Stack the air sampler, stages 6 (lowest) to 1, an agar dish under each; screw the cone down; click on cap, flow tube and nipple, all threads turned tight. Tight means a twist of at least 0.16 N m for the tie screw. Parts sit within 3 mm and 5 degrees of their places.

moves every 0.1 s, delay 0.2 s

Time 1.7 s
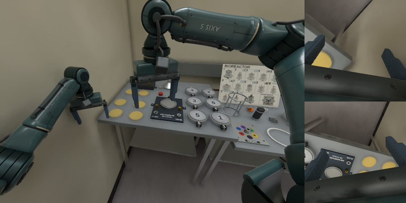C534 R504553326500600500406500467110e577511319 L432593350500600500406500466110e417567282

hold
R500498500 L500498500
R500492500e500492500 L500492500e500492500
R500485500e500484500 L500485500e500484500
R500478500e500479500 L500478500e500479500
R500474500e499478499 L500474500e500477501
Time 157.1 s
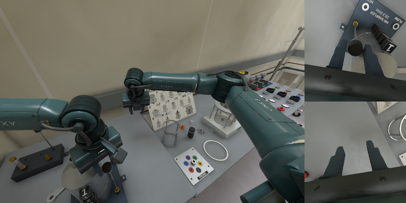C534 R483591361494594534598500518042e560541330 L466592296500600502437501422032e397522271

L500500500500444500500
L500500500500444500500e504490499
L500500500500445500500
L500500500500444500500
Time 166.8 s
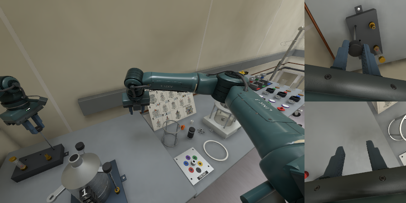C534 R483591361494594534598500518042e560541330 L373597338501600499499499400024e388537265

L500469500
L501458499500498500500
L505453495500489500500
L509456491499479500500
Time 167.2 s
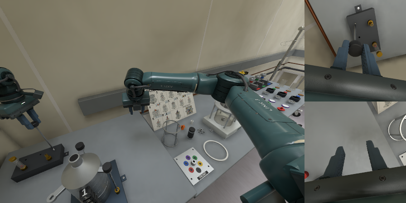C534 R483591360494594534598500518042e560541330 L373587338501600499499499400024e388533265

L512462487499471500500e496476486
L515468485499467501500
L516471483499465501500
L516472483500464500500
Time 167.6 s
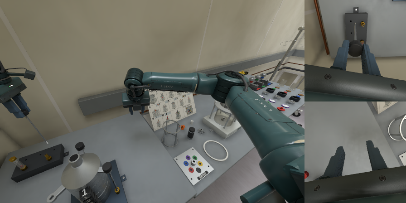C534 R483591360494594534598500518042e560541330 L377569334501600499533499405024e387524261

L515472484500464500500
L515471484499465500500
L516471484499465501500
L516471484499464501500
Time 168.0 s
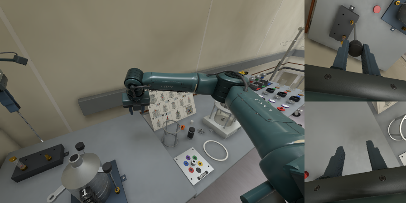C534 R483591361494594534598500518042e560541330 L384557327501600500576499435024e384516254

L515471484500464500500
L515472485500464500500e503482488
L515473485499466501500
L514475487499470501500
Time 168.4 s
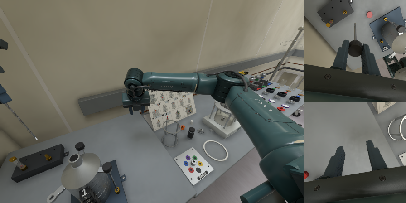C534 R483591361494594534598500518042e560541330 L391544320501600500598499482024e384510248

L510481490500477500500
L506488494500485500500
L502495497500492500500
L501498499
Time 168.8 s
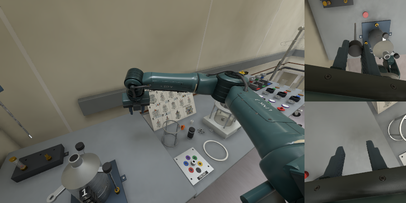C534 R483591361494594534598500518042e560541330 L396535315501600500598499521024e386504244

hold
hold
B498498502
B494492507
B488485514
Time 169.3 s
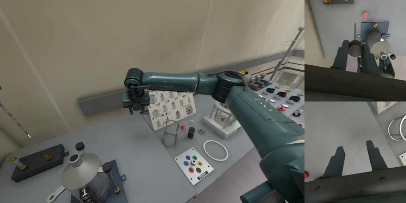C534 R483591361494594534598500518042e560541330 L397534314501600500597499526024e386503243

B483477521
B479472526
B477469529
B476468530
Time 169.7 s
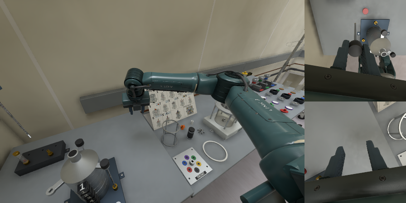C534 R483591360494594534598500518042e561541330 L397534314501600500597499526024e386503243

B477470528
B481474524
B486481518
B492489511
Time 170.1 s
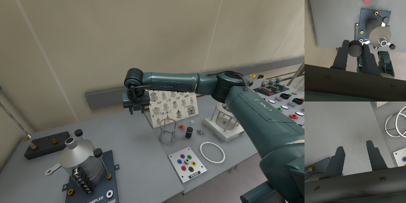C534 R483591361494594534598500518042e560541330 L396534314501600500597499526024e386503244

hold
hold
hold
hold
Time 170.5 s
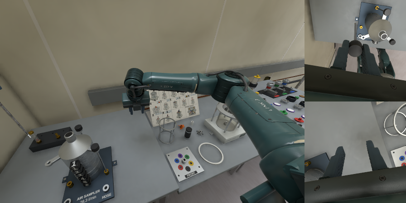C534 R483591361494594534598500518042e560541331 L396534314500600500597500526024e386503244

hold
hold
hold
L503500496500494500500
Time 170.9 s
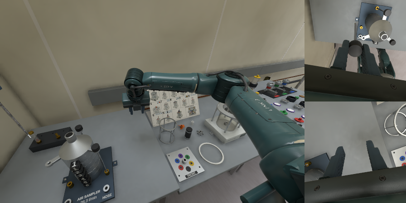C534 R483591361494594534598500518042e560541330 L396534314501600500597499526024e386503244

L508500491500487500500
L513499486500478500500
L517500482499471500500
L518502480499466501500
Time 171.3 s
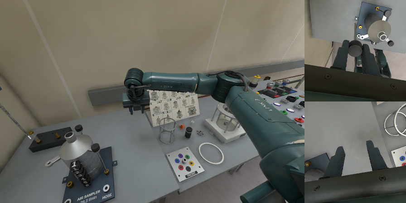C534 R483591360494594534598500518042e560541330 L398534312500600500594499534024e385503242

L518506480499464501500
L516512482500464500500e497496484
L514518484500464500500e497498485
L511520486499465500500e497500488
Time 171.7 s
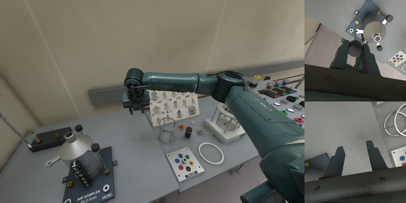C534 R483591361494594534598500518042e560541330 L406535304500600500567500574024e384501236

L510520489499468500500e497500491
L508516492500476500500
L505511494500484500500
L502505497500492500500
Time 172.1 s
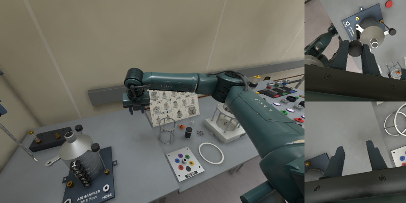C534 R483591361494594534598500518042e560541330 L411543299500600500523500597024e383501230

hold
hold
L504500503
L508501506500500501500
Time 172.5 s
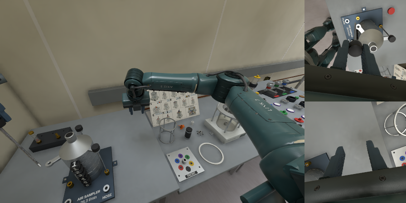C534 R483591361494594534598500518042e560541330 L412547297500600500508500600024e382501229

L509504507501500501500
L508505506501500501500
L505505504
L502504502
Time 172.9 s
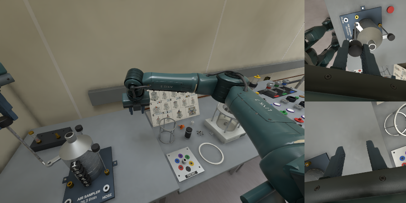C534 R483591360494594534598500518042e560541330 L415547299499600501508499600024e383500231

L500504500
L500503499
hold
L500500500
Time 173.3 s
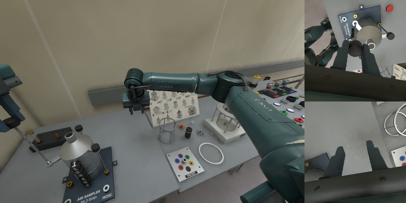C534 R483591360494594534598500518042e560541330 L416549300499600501508499600024e384500232

hold
hold
L500506500
L500514500
L500526500
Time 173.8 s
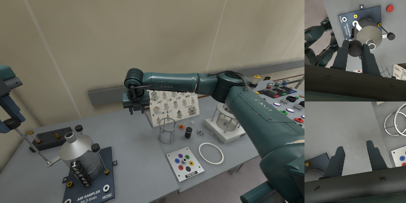C534 R483591361494594534598500518042e560541330 L416550300499600501508499600024e383500232

L500536499
L500545499e494512504
L501550500e494515507
L501551500e490524509
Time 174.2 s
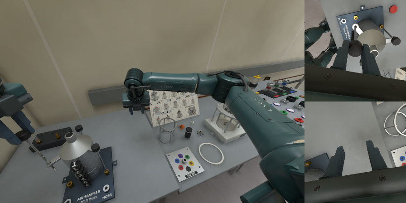C534 R483591360494594534598500518042e560541330 L416563300499600501508499600024e381504233

L500547499
L500535499
L501522499
L501510500
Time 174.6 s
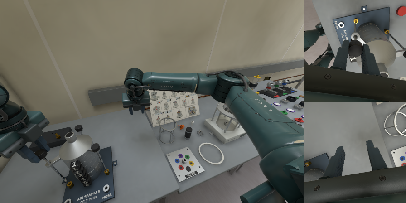C534 R483591360494594534598500518042e560541330 L416584300498600501508499600024e378512237

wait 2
L500499499
hold
L500501500
L499503501500500499500
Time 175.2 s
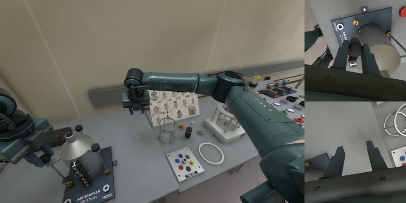C534 R483591360494594534598500518042e560541330 L416588300498600502508499600024e378514238

L499504501
L499505501
L499506500
L500506500e497507500
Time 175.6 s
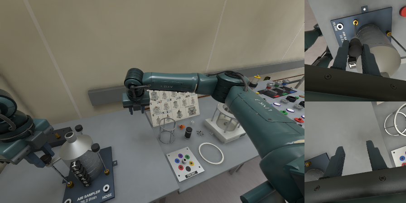C534 R483591361494594534598500518042e560541330 L416589301499600502508499600024e377515238

L500506500e497510501
L500505499e497509501
hold
hold
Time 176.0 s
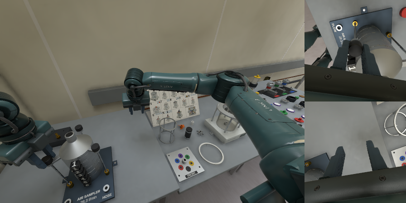C534 R483591361494594534598500518042e560541330 L415591301499600502508498600024e377517239

hold
hold
L500503500500523500500
L500502500500547500500
L500501500500556500500
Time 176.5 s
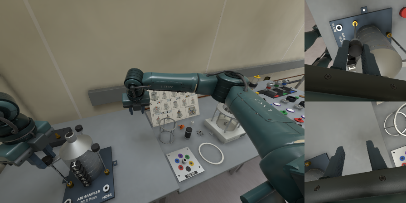C534 R483591361494594534598500518042e560541330 L415591301499600502508498600024e376519239

L500501500500557500500e499504500
L500501500500557500500
L500501500500557500500
L500501500500557500500e499504500
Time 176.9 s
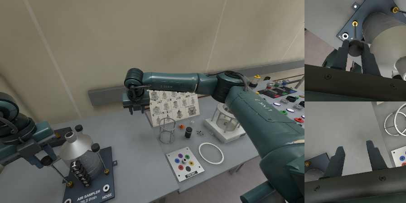C534 R483591361494594534598500518042e560541330 L415591301499600502574499568024e375521238

L500501500500557500500
L500501500501557501500
L500501500501557500500e499503500
L500501500500557500500
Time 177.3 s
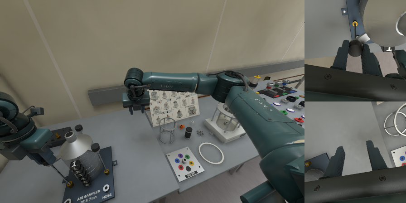C534 R483591361494594534598500518042e560541330 L415591301499600502600501490024e375523238

L500501500500557501500
L500501500500556500500
L500501500501557500500e500502500
L500501500501557500500
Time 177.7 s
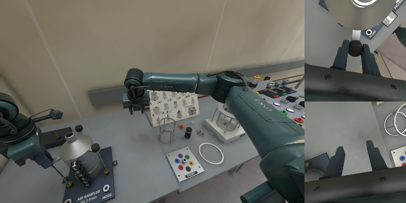C534 R483591361494594534598500518042e560541330 L415591301500600502559502419024e374525238

L500501501501556501500
L501501501501556501500
L501501500501556500500e500502500
L501501500501557500500
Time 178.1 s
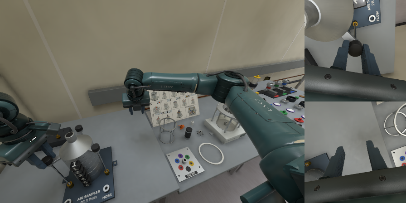C534 R483591360494594534598500518042e560541330 L415591301500600502479501402024e374526238

L501501500501557500500
L501501500500557500500
L501501500500556500500e500501501
L501501500501556500500
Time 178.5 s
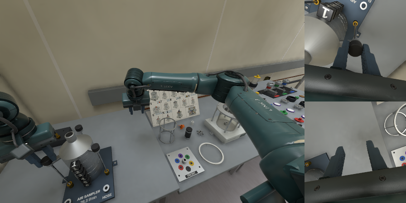C534 R483591360494594534598500518042e560541330 L415591301499600502413500450024e374527238

L501501500501553500500
L501499500500533500500
L501497500500512500500
hold
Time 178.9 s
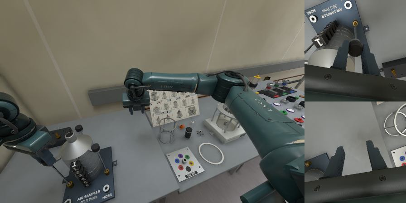C534 R483591361494594534598500518042e560541330 L415592301499600502404499529024e373529238

hold
L501500500
hold
hold
hold
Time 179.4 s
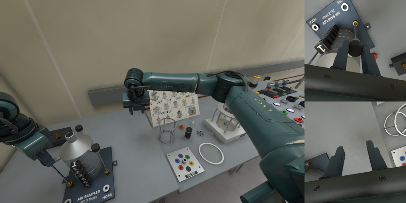C534 R483591360494594534598500518042e560541330 L416591301499600502408499539024e373529239

L500500500
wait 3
L500500500500500500510
L500498500500498500508
L500497500500493500500
L500498500500473500500
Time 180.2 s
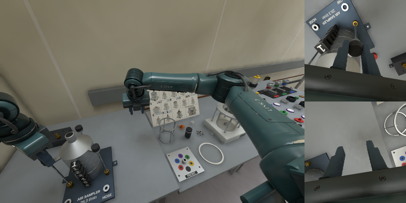C534 R483591361494594534598500518042e560541330 L415591301499600501408499539027e373529239

L500501500500453500500
L500502500500443500500e500497499
L500501500500441500500
L500500500500441500500
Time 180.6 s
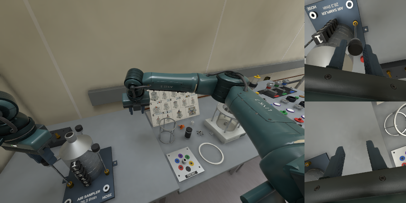C534 R483591361494594534598500518042e560541330 L415591301499600502400499502032e373529238

L500499500500441499500e500495498
L500500500500441499500
L500500500500441500500
L500500500500441500500
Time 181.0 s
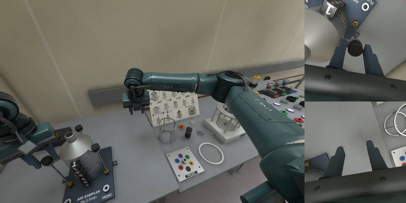C534 R483591361494594534598500518042e560541330 L415591301499600502434501425032e374527238

L500500500500441500500e501496500
L500500500500441500500
L500500500500440500500
L500500500500441500500e501495500
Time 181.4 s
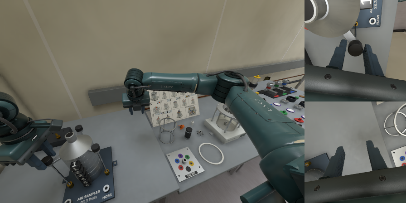C534 R483591361494594534598500518042e560541330 L415591301499600502516502401032e374526238

L500500500500441500500
L500500500500441500500
L500500500500441499500e501496499
L500500500500441499500
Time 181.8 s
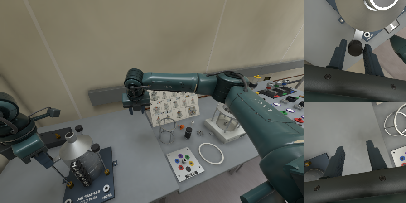C534 R483591361494594534598500518042e560541330 L415591301499600502586502449032e374525238

L500500500500441500500
L500500500500441500500e502495501
L500500500500441500500
L500500500500441500500
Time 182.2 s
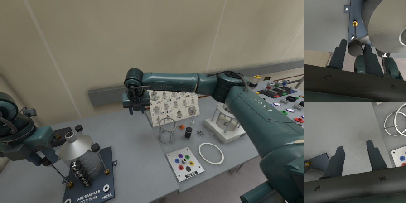C534 R483591361494594534598500518042e560541330 L415591301499600502594500534032e375523238

L500500500500440500500e502494501
L500500500500441499500
L500500500500441499500
L500500500499441500500e503494502
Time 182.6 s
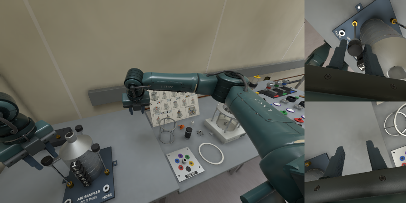C534 R483591361494594534598500518042e560541330 L415591301499600502534498594032e375521238

L500500500499445500487
L500500500500467500500
L500500500500494500500
L500500500500524500500
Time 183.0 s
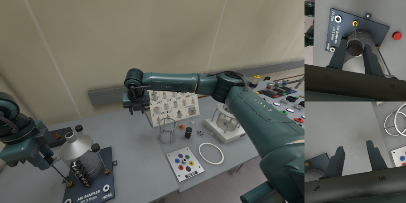C534 R483591360494594534598500518042e560541330 L415591301499600502451498587032e376519239

L500500500500547500500e499503500
L500500500500558500492
L500500500500560500500
L500500500500559500500e498504499
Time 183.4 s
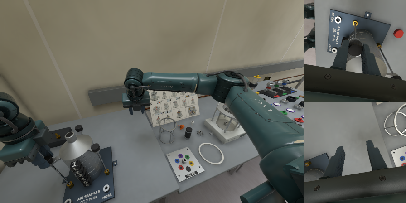C534 R483591361494594534598500518042e560541330 L415591301499600502475498597025e376519239

L500500500501559500500
L500500500501559500500
L500500500500559500500e499504500
L500500500500559500500
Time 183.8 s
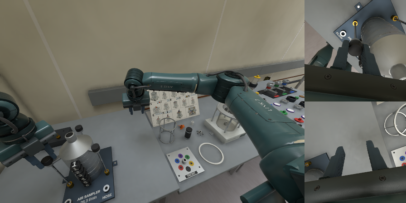C534 R483591361494594534598500518042e560541330 L415591301499600502559499581024e375522238

L500500501501559500500
L500500501501559500500e499504500
L500500501501560500500
L500500501501559500500e499502499
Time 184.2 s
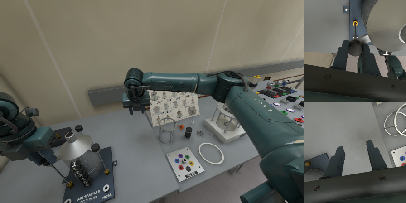C534 R483591360494594534598500518042e560541330 L415591301499600502600501507024e374524238

L500500501501559500500
L500500501501559500500
L500500500501559500500e500503500
L500500500501559500500
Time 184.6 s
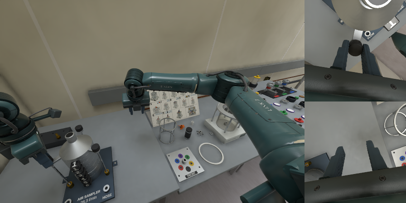C534 R483591361494594534598500518042e560541330 L415591301499600501568502427024e374525239

L500500500501559500500
L501500500501559500500e499503499
L501500500501559500500
L501500500501560500500
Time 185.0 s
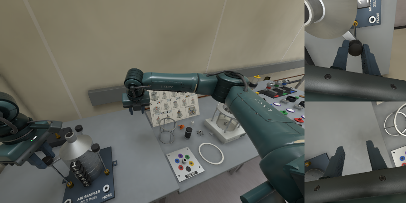C534 R483591360494594534598500518042e560541330 L415591301499600501488501401024e374527238

L500500500501560500500e499502498
L500500500500559500500
L500500500500559500500
L500500500500559500500e499502499
